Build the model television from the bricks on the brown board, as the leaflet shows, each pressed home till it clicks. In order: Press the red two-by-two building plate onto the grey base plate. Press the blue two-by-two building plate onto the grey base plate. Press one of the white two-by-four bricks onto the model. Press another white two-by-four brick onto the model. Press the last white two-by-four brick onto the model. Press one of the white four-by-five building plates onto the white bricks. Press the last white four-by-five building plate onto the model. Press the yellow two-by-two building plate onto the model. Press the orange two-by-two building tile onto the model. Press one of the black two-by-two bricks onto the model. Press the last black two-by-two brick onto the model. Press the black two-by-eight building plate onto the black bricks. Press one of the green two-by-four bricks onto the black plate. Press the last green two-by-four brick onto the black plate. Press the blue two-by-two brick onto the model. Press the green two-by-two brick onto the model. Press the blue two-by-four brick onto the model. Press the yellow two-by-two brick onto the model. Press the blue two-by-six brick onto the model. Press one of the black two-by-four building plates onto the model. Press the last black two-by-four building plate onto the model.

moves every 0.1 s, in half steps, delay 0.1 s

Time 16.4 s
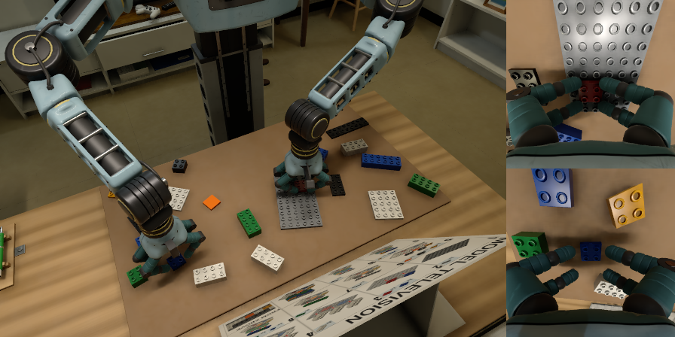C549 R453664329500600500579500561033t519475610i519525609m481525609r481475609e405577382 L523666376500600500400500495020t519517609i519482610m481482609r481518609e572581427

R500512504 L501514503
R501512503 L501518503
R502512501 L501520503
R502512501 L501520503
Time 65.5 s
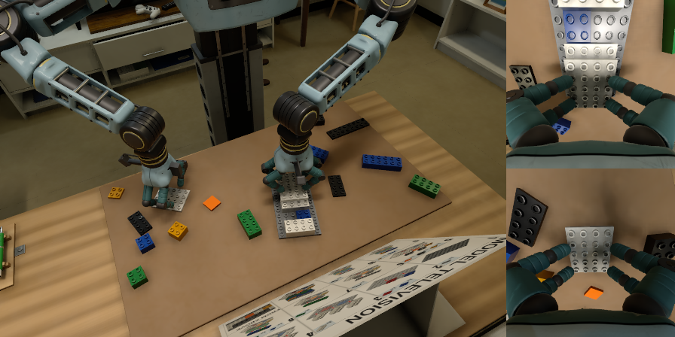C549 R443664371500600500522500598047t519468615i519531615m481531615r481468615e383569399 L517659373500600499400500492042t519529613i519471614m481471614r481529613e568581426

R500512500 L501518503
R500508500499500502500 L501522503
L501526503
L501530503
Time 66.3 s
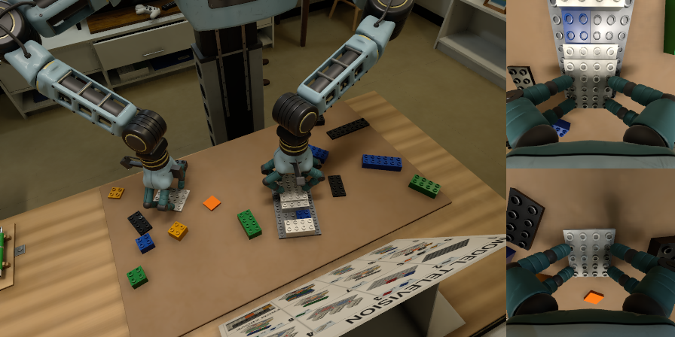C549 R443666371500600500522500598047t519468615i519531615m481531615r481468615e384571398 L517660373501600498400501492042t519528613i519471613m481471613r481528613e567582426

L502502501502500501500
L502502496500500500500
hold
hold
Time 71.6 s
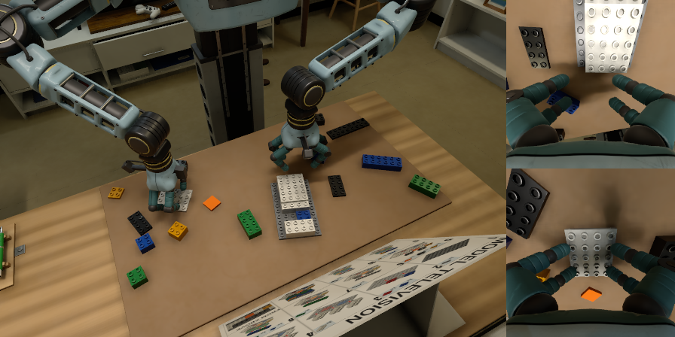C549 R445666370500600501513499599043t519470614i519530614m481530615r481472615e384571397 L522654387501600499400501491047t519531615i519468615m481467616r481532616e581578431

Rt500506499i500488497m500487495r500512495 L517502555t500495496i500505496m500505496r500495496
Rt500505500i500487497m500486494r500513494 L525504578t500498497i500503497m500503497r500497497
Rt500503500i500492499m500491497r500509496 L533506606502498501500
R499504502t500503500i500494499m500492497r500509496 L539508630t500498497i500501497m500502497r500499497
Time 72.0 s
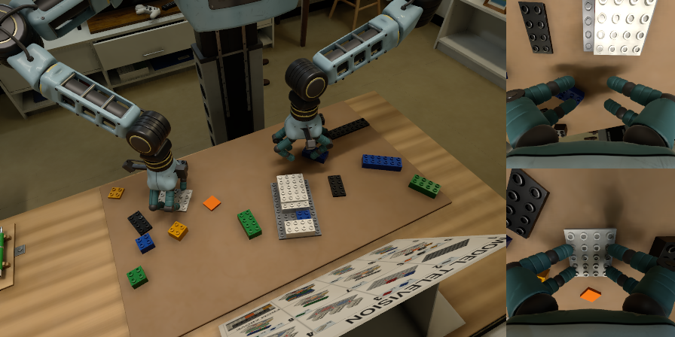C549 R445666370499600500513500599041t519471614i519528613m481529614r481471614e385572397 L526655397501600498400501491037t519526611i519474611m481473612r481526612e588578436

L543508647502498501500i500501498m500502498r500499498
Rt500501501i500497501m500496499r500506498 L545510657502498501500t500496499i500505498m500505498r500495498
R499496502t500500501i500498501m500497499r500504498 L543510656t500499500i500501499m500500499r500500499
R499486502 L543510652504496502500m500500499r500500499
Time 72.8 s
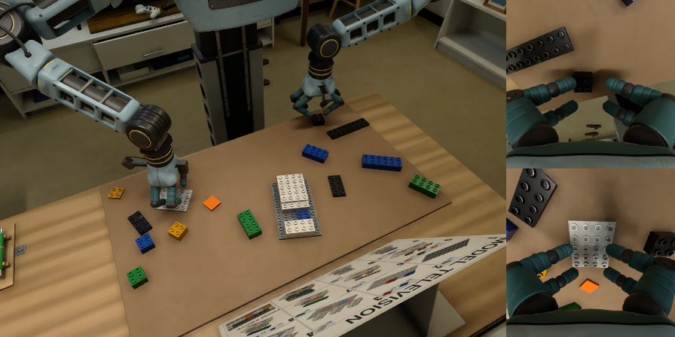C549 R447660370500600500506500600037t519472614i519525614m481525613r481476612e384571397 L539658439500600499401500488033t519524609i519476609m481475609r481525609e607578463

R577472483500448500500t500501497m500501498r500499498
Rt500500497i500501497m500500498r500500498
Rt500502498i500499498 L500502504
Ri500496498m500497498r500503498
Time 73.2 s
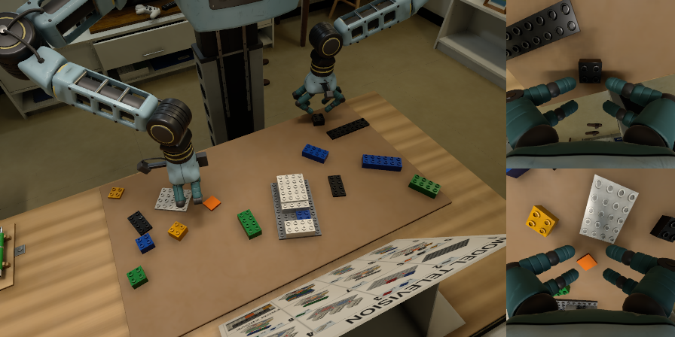C549 R459656367500600500480500598034t519474610i519525610m481524610r481476610e391573391 L541660443500600500401500488033t519525609i519475609m481475609r481525609e608579468

Rt500508496i500489494m500490494r500511494
Rt500502499i500498499m500497499r500503499
Rt500500501i500501501m500502501r500498501
R495500502500504500500t500494503i500507504m500508504r500492504 L501498503
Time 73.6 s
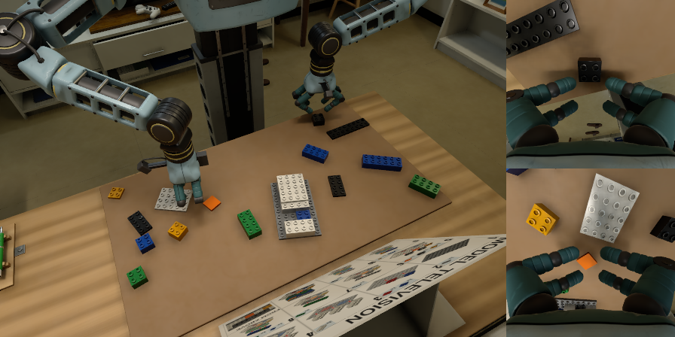C549 R459656367500600500479500598025t519479608i519520607m481519607r481481607e391573391 L541660444500600500401500488033t519525609i519475609m481475609r481525609e608579468

R484500506500510500500i500506503 L501494503
R469502511500520500500t500497501 L500496504
R451506513500532500500 L500502504
R441510516500540500500 L501506503
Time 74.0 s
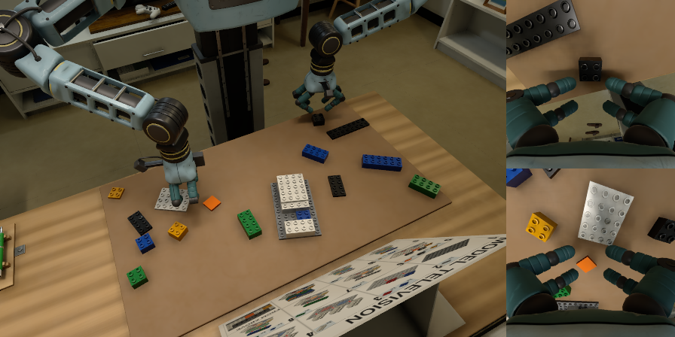C549 R456656368500600500486500599035t519474610i519525610m481526610r481475610e389573392 L541660444500600500401500488033t519525609i519475609m481475609r481525609e608578468

R438514517500544500500 L499506502
R448518514500536500500 L499504502
R465520511502524501500
R481516505502514501500
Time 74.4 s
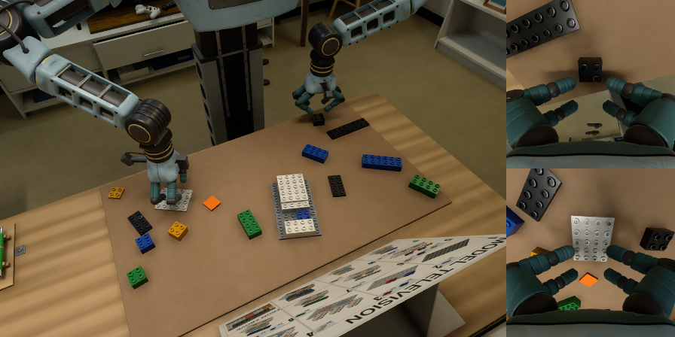C549 R446658370500600500508500600035t519474610i519526610m481526610r481475610e384570398 L541661444500600500401500488033t519525609i519475609m481475609r481525609e608579468

R492510503500506500500
hold
hold
hold
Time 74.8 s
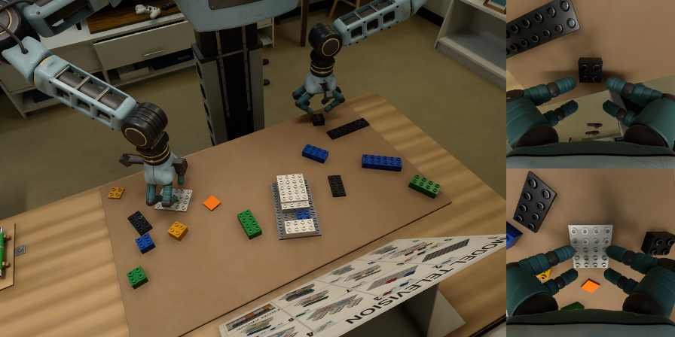C549 R445660370500600500512500599035t519474610i519526610m481526610r481475610e383570399 L541661444500600500401500488033t519525609i519475609m481475609r481525609e608579468

hold
hold
R499508502t500494505i500506505m500506505r500493505
R499516502
R499524502
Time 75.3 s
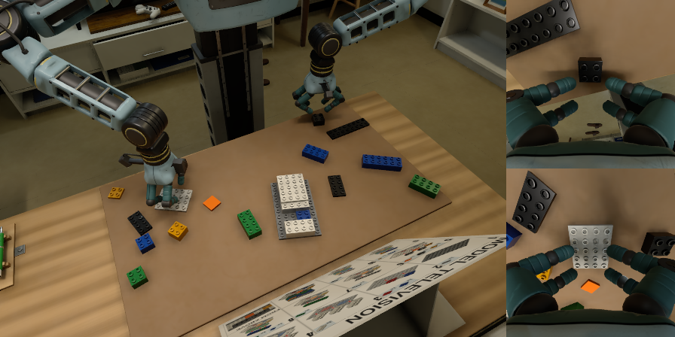C549 R445661370500600500512500599043t519470614i519529613m481529614r481471613e383570398 L541661444500600500401500488033t519525609i519475609m481475609r481525609e608579468

R499524502
R501520503r500499501
R501514503
hold
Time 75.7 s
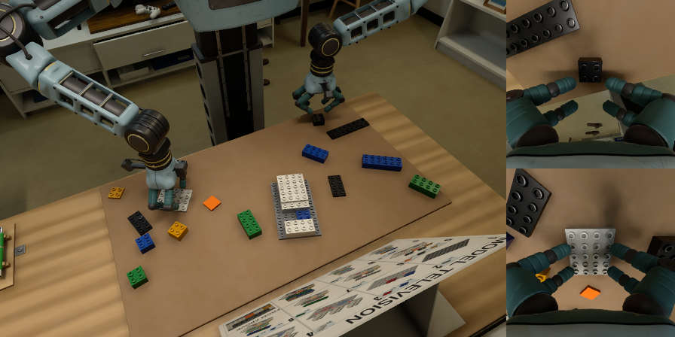C549 R445665370500600500512500599047t519469615i519531615m481532615r481468615e384572398 L541661444500600500401500488033t519525609i519475609m481475609r481525609e608579468

R500504500
hold
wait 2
R499500502t500505495i500495495m500495495r500505495
R499502502t500502499i500498499m500498499r500502499
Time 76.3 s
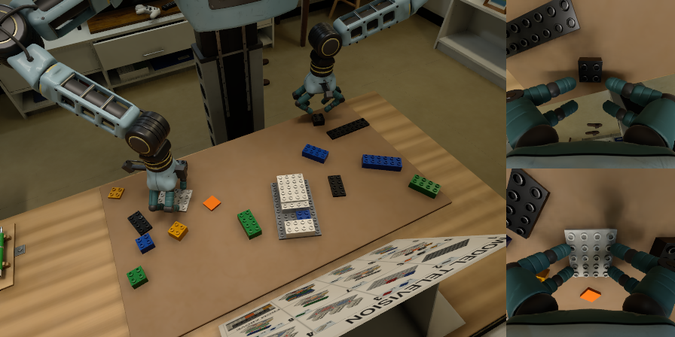C549 R445666370500600500512500599045t519470614i519531615m481531615r481469615e384572398 L541661444500600500401500488033t519525609i519475609m481475609r481525609e608579468

R499502502500502500500t500506498i500491497m500491497r500509497
Rt500506498i500490497m500490497r500510497
Rt500504499i500494498m500494498r500505498
Rt500502499r500505498
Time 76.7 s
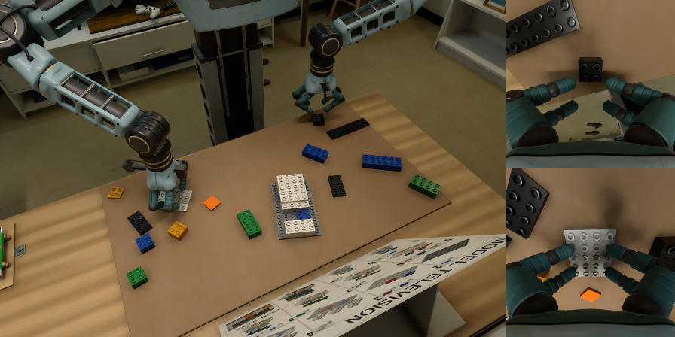C549 R445666370500600500513500599031t519476612i519523612m481523612r481477612e384572398 L541661444500600500401500488033t519525609i519475609m481475609r481525609e608579468

Rt500502497i500497496m500497496r500504496
R501498503t500504496i500495495m500495495r500505495
R501488503t500504496i500495495m500495495r500505495
R504476502500498500500t500499500i500502500m500502500r500498500
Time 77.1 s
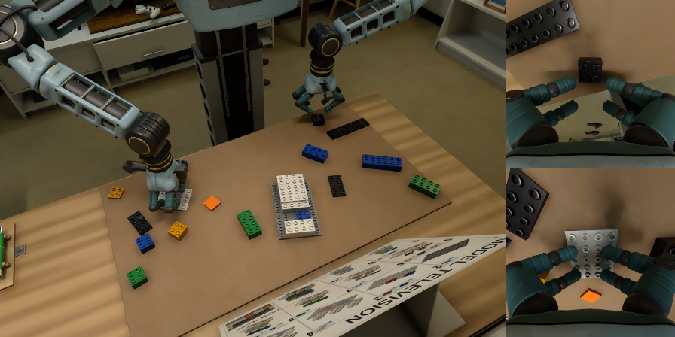C549 R445666370500600500513500599024t519479608i519519607m481519607r481481607e384572398 L541661444500600500401500488033t519525609i519475609m481475609r481525609e608579468

R509468500500492500500t500498501
R509476500r500496502
hold
R504494502
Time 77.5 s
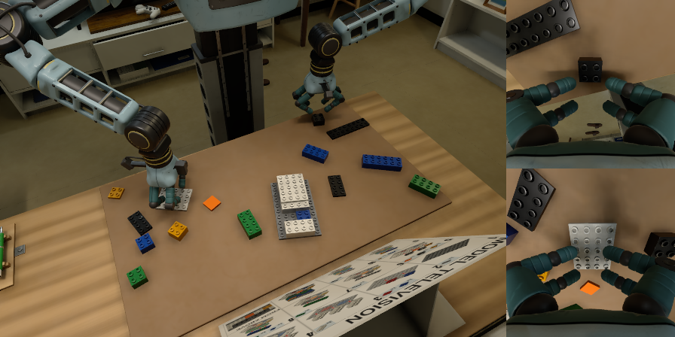C549 R446662370500600500510500600029t519477609i519522609m481522609r481478609e384571398 L541661444500600500401500488033t519525609i519475609m481475609r481525609e608579468

hold
hold
R496488505t500497501i500504501m500504501r500497501
R493480506500502500500
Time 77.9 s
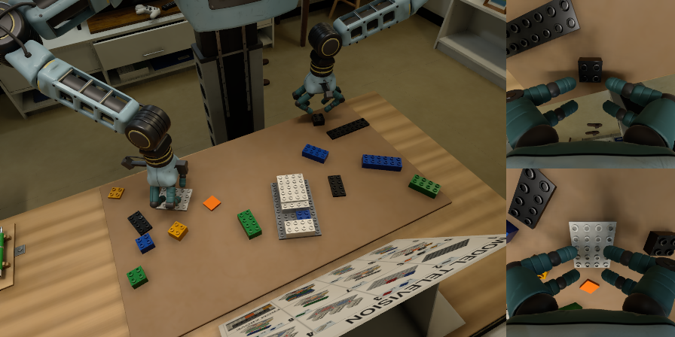C549 R446662370500600500509500600029t519477609i519522609m481522609r481477609e384571398 L541661444500600500401500488033t519525609i519475609m481475609r481525609e608579468

R492484508i500503501m500503501
R495496507
R497504503
R499504502
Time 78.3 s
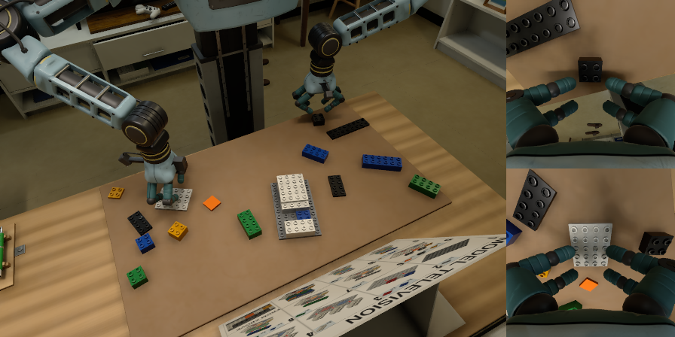C549 R445660371500600500510500599035t519474610i519526610m481526610r481475610e383570399 L541661444500600500401500488033t519525609i519475609m481475609r481525609e608579468

hold
hold
hold
R498508504t500494506i500506506m500506506r500493506
R498518504
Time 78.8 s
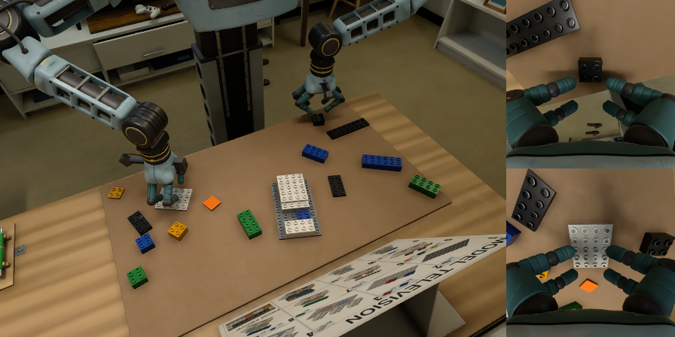C549 R445660371500600500510500599037t519473611i519526611m481526611r481474611e383570399 L541661444500600500401500488033t519525609i519475609m481475609r481525609e608579468

R499524502
R499526502
R499522502
R499516502
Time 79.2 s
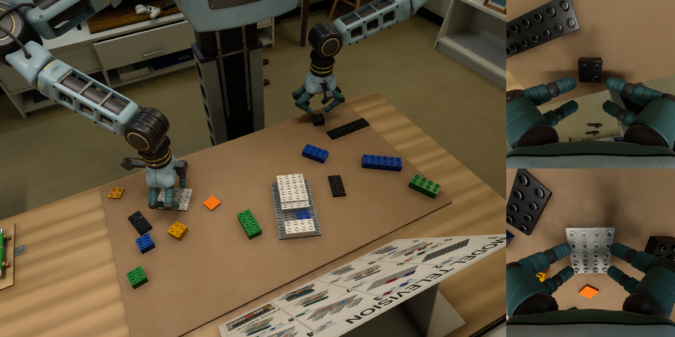C549 R445664371500600500510500599047t519468616i519532616m481532616r481468616e384571398 L541661444500600500401500488033t519525609i519475609m481475609r481525609e608579468

R499508502
hold
hold
R499502502t500505495i500495495m500495495r500505495
R499504502t500503498i500497499m500497499r500504499
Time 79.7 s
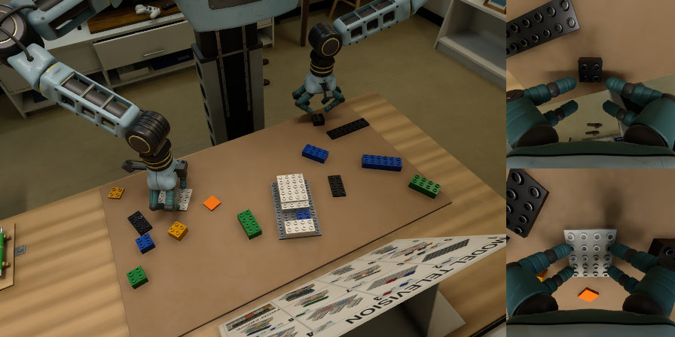C549 R445666371500600500510500599046t519469615i519531615m481531615r481469615e384572398 L541661444500600500401500488033t519525609i519475609m481475609r481525609e608579468

Rt500508497i500488495m500488495r500512495
Rt500512495i500482492m500482492r500518492
Rt500514493i500479489m500479489r500521489
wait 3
R499494502
R502482501497500501500
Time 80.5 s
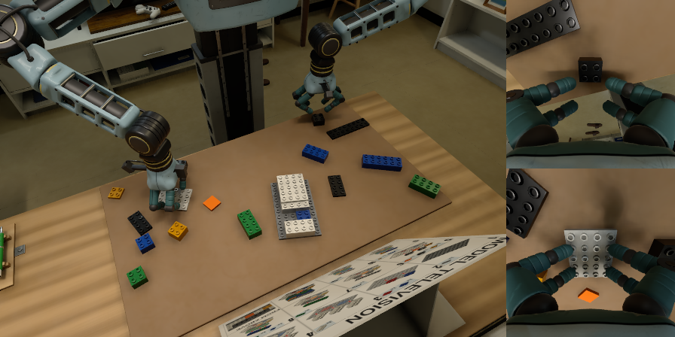C549 R445666371500600500510500599041t519471613i519529614m481529614r481471614e384572398 L541661444500600500401500488033t519525609i519475609m481475609r481525609e608579468

R512464498497492501500
R528448495499482502500
R562446488500460500500
R594452480500438500500
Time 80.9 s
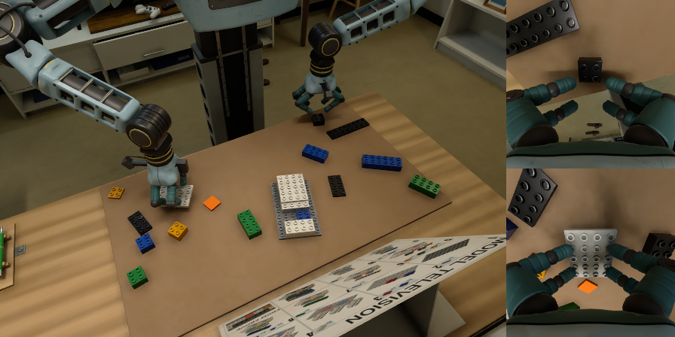C549 R449659370500600500501500600041t519471613i519529614m481529614r481471614e385571397 L541661444500600500401500488033t519525609i519475609m481475609r481525609e608579468

R619466473500420500500
R633476470500410500500
R640482469500406500500e614530429
R644486471500404500500e625522434
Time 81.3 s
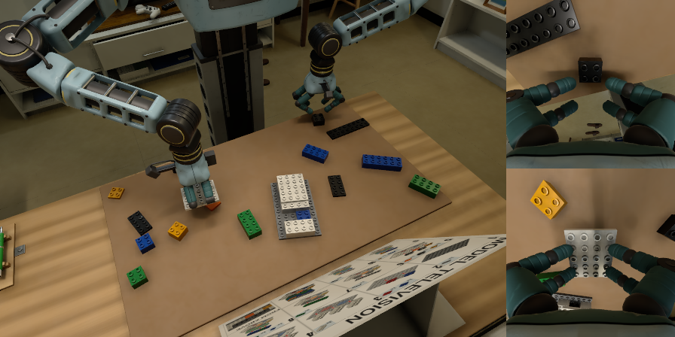C549 R466655365500600500461500592041t519471613i519529614m481529614r481471614e394576389 L541661444500600500401500488033t519525609i519475609m481475609r481525609e608579468

R644486469500402500500
R644488469499402497500
R644488469499402497500
R642488468499404497500
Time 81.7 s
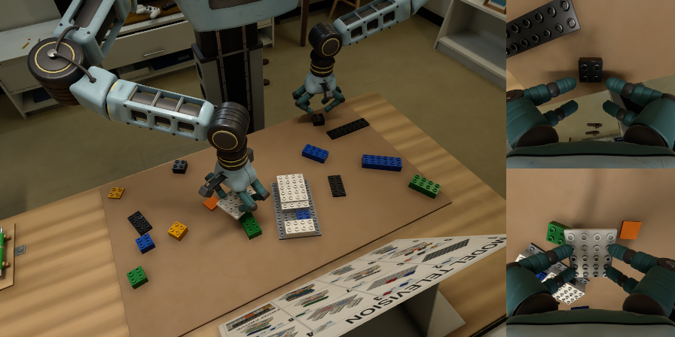C549 R492653358499600501415499553041t519471613i519529614m481529614r481471614e420579377 L541661444500600500401500488033t519525609i519475609m481475609r481525609e608579468

R637492470499408497500
R627498472499414497500
R605510478499428497500
R579520484497446497500
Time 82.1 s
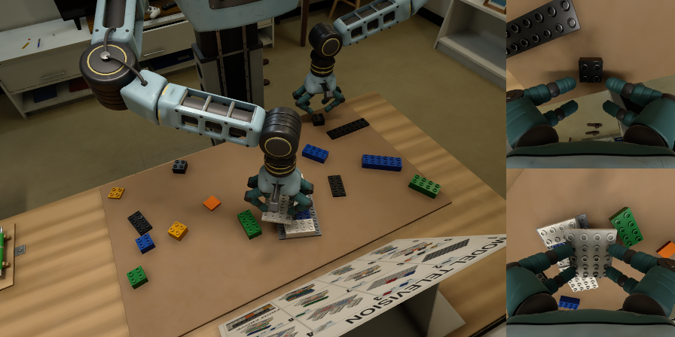C549 R513653353499600501400499506041t519471613i519529614m481529614r481471614e442580375 L541661444500600500401500488033t519525609i519475609m481475609r481525609e608579468

R546526489496466498500
R520524494
R505518498
hold
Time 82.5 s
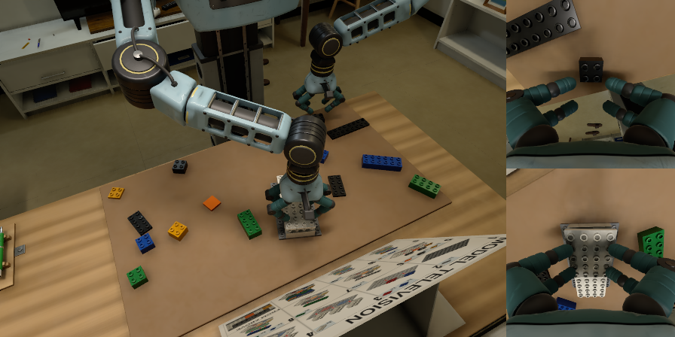C549 R519656351499600500400499491041t519471613i519529614m481529614r481471614e450581377 L541661444500600500401500488033t519525609i519475609m481475609r481525609e608579468

hold
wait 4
R497498501
R496498500
hold
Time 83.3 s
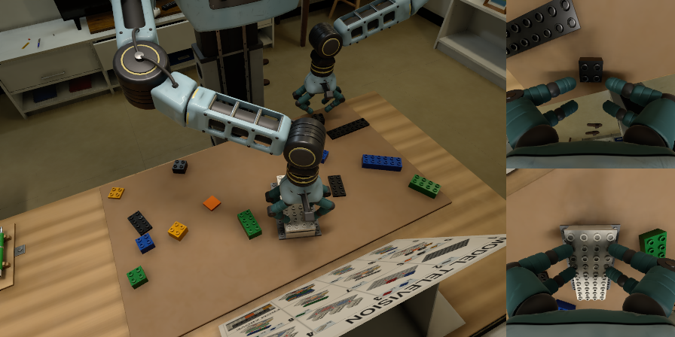C549 R519657351500600500400500491041t519471613i519529614m481529614r481471614e450581377 L541661444500600500401500488033t519525609i519475609m481475609r481525609e608579468

hold
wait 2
R498500504500498500500
R500502504
R499504506
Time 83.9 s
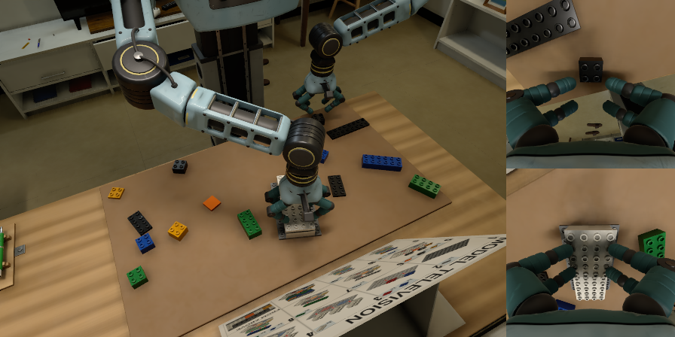C549 R519657351500600500400500491041t519471613i519529614m481529614r481471614e449582377 L541661444500600500401500488033t519525609i519475609m481475609r481525609e608579468

R500504504
R498504504
R498502504
R498502504
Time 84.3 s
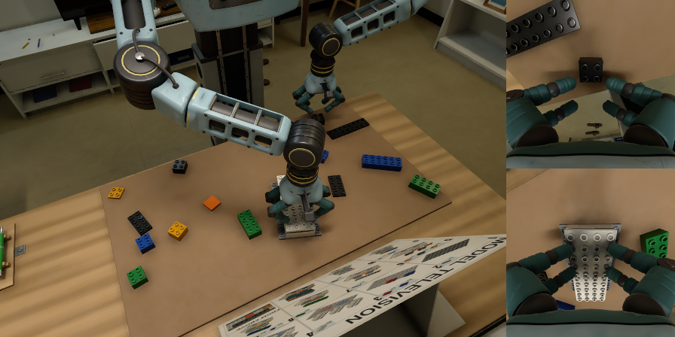C549 R519658352500600500400500490041t519471613i519529614m481529614r481471614e450582377 L541661444500600500401500488033t519525609i519475609m481475609r481525609e608579468

R498502504
R497504501
R497506501
R497508501
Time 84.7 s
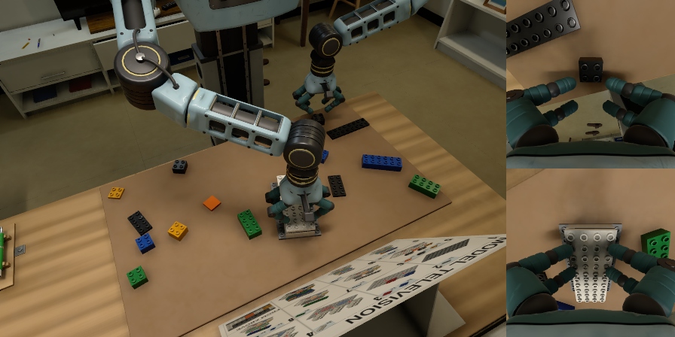C549 R519658352500600500400500490041t519471613i519529614m481529614r481471613e450582377 L541661444500600500401500488033t519525609i519475609m481475609r481525609e608579468

R497512501
R497516501
R497520501
R497524501
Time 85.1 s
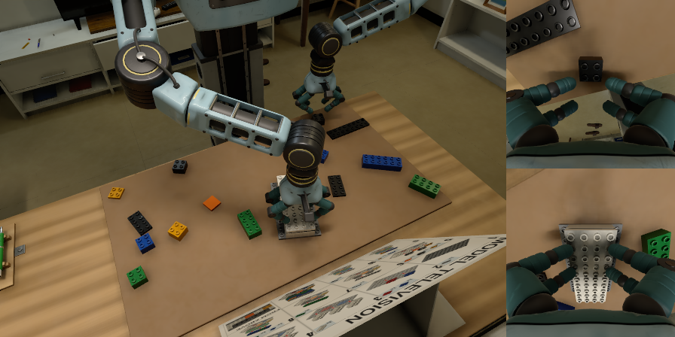C549 R519659352500600500400500490041t519472613i519529614m481529614r481471613e450582377 L541661444500600500401500488033t519525609i519475609m481475609r481525609e608579468

R497528501
R497532501
R497534501
R497536501
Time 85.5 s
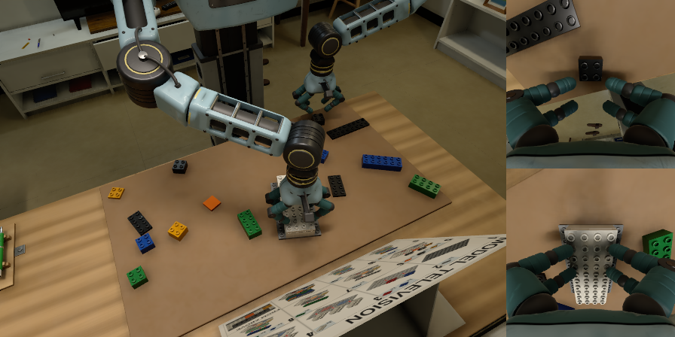C549 R520659352500600499400500490042t519472612i519530614m481529613r481472613e451583378 L541661444500600500401500488033t519525609i519475609m481475609r481525609e608579468

R497538501
R497542501
R498502499
hold
